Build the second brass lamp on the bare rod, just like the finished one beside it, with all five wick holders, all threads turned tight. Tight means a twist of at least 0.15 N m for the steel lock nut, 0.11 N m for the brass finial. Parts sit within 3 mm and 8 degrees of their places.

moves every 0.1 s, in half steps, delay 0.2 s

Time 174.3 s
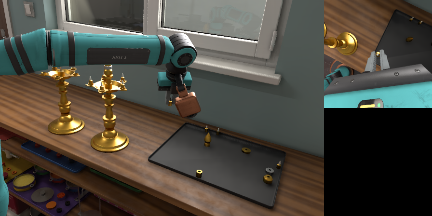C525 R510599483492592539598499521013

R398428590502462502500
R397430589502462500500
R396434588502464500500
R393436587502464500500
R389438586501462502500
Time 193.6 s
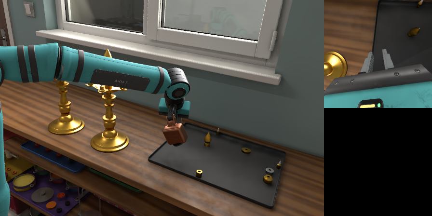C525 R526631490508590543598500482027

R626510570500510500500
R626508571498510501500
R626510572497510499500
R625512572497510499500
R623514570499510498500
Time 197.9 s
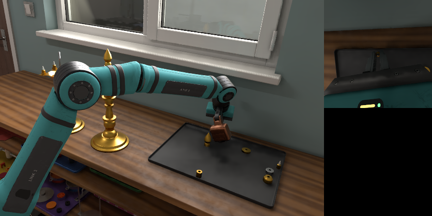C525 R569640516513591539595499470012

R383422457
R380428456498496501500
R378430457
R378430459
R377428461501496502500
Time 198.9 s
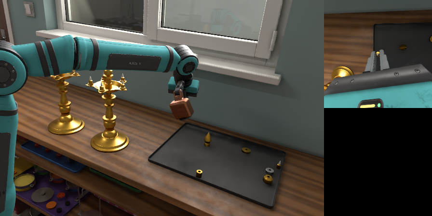C525 R523610502512591539596500473012

R394400501498494501500
R397396510498494501500
R400392515500492500500
R398394519501492502500
R394398520503492501500
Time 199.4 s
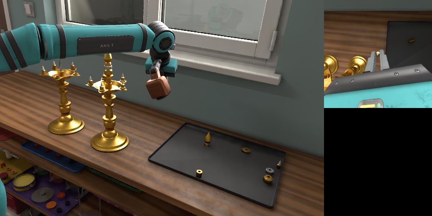C525 R501590502510592539597499477012

R388406521501492502500
R383414523500492500500
R376426522500492500500
R371438523500492500500
R364456522503490501500
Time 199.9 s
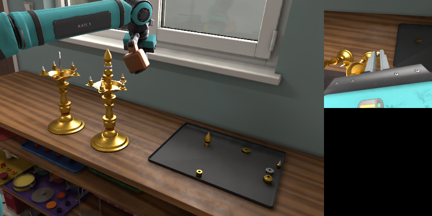C525 R481573506508592539598499481012

R360470522503490501500
R356492522501490502500
R357508522501490502500
R360526524501490502500
R364540522501490502500
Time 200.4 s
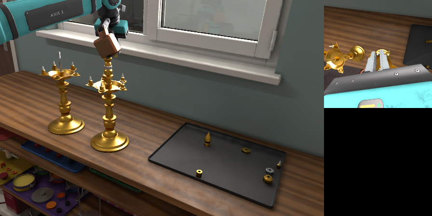C525 R451566512506591540599499488012

R368552521500492500500
R372560520500492500500
R386564518
R406564514501494502500
R438558508
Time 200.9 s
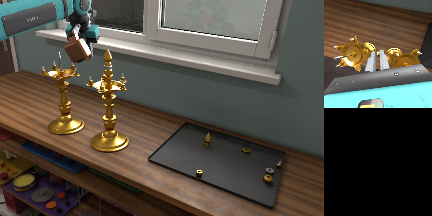C525 R424577517504591540600499493012

R468550505501496502500
R490532501
hold
hold
hold
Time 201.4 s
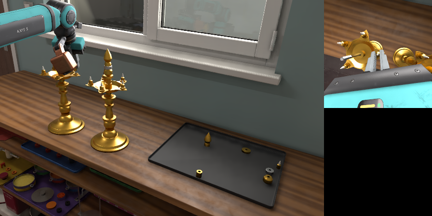C525 R417586518502591541600500495012

hold
hold
R499500498
R501500498
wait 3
R499502498
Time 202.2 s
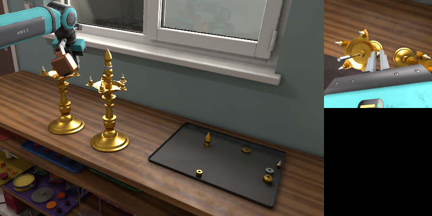C525 R417586518502591541600500495012

R499504496
R499508496
R499510496
R499510498
R499510498
hold
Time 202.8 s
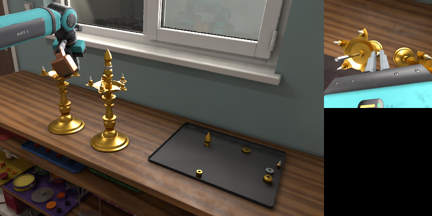C525 R417588518502591541600500495012

hold
hold
R499498498500500500515
hold
hold
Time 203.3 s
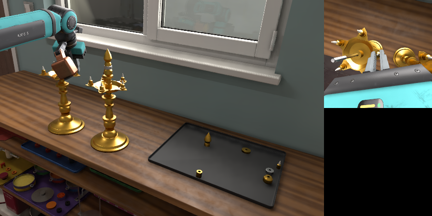C525 R417589518502591541600500495013

hold
R499496498
R499480498
R503460497
R517438495498500501500
R537426492
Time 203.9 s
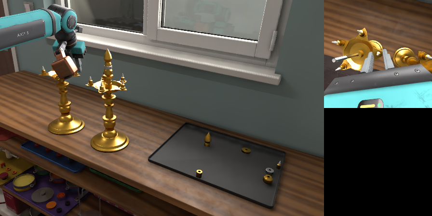C525 R417586518502591541600500495027

R571426487494498500500
R601434482492498500500
R624444476488496501500
R635452473488496501500
R641462471487496499500
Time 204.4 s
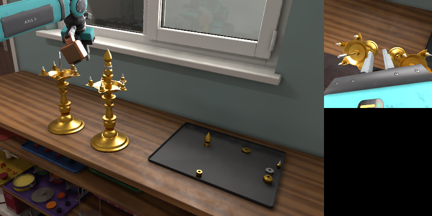C525 R434572515501593536600500497027

R643472472487496499500
R643484470489496498500
R644496466490496500500
R642508464490496500500
R642518462490494500500
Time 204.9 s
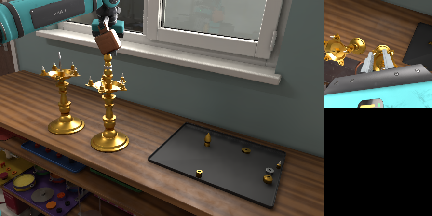C525 R460568510500596529600500500027

R640530460490494497500
R636538459492494497500
R632548456492494497500
R631552456494494499500
R629556456494494498500
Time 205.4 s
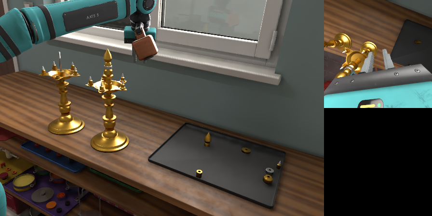C525 R489574502499597523600500505027

R630558456494494498500
R628560458492494498500
R629558458492492498500
R627558457492492498500
R628558456494492498500
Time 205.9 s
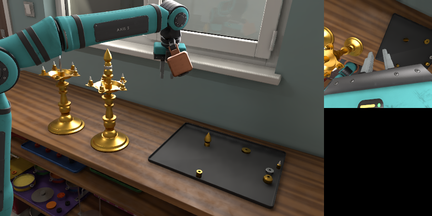C525 R518587493498598518599500510027

R627558454494494498500
R626560454494494498500
R626558456492494498500
R625558455492494498500
R626558455492494497500
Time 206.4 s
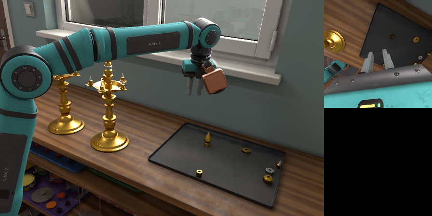C525 R542598485497599514599500515027

R627558455494494497500
R625558455494492497500
R626558455494492497500
R625558456494492497500
R626558455494494497500
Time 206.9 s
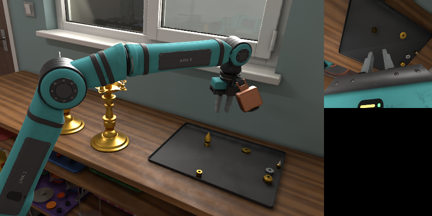C525 R570611476498600509598500521027

R625558456492494497500
R626558454492494497500
R625558455493494496500
R624560455495492497500
R623562454495492497500
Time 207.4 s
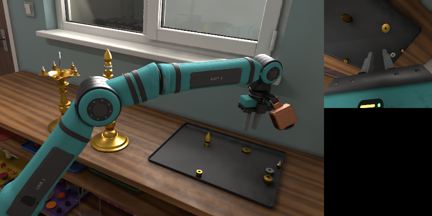C525 R594623468499600504597500525027

R620564457495494497500
R605564464494496498500
R583562469496496499500
R549556481
R522546490
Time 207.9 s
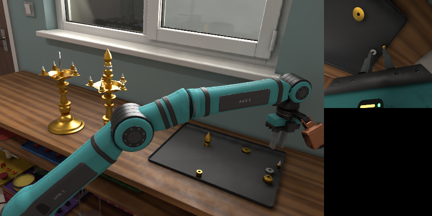C525 R619637459500600500596500529027

R504528495
R499514497
hold
hold
hold
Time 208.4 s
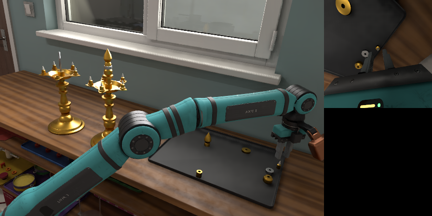C525 R621643459500600500595500530027

hold
hold
R496496499
hold
R496494499
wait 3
R496514499
R496532499
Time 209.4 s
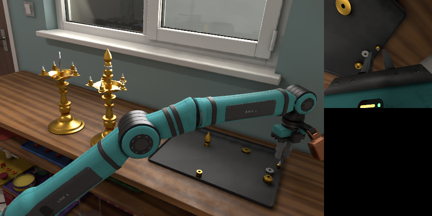C525 R621642459500600500595500530027

R496548499
R498550499
R498534499
hold
R496502499
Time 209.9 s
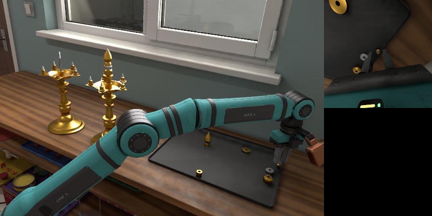C525 R620650459500600500595500530027

R496496499499500497473
hold
hold
R499498497500500500500
hold
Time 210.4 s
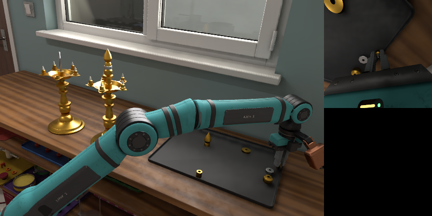C525 R620651459501600500595499530012

hold
hold
R498478499
R494458498
R482432505
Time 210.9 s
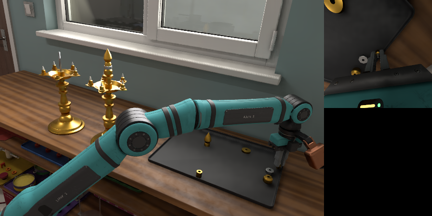C525 R620651459501600500595500530012

R463418510
R432412523
R406412531
R387416538
R378422541500502500500
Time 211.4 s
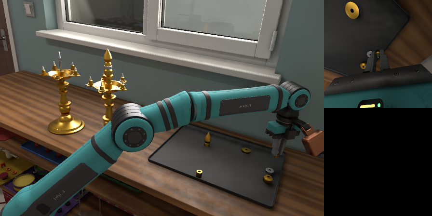C525 R610635463501600500595499530013

R376428541
R373432544
R372432542
R370432542
R370432542502502501500
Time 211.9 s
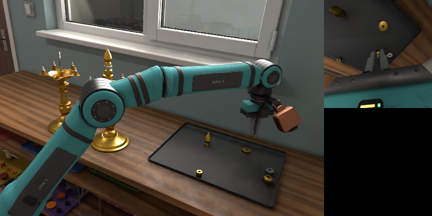C525 R587622471501600500596499529013

R370432542
R372432543
R373434544499502502500
R373434542
R371434542
